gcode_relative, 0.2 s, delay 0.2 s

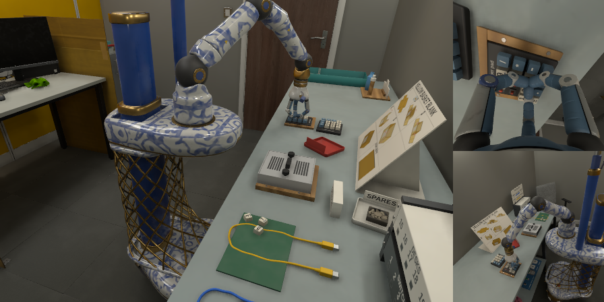R 389 404 28, 0 1 -100, -97 24 0, 0, tips 0 -7 132, 7 4 132, -7 4 133. Base. Camera 492 -889 521, -28 83 -48, 94 33 2

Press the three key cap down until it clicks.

G91 G1 X0.4 Y0.1 Z0.1 A0.0 B0.0 C0.0 S18.4
M100 (thumb) 0.0 5.1 -5.6
M100 (index) -4.6 -2.9 -8.1
M100 (middle) 6.6 -3.0 -8.7
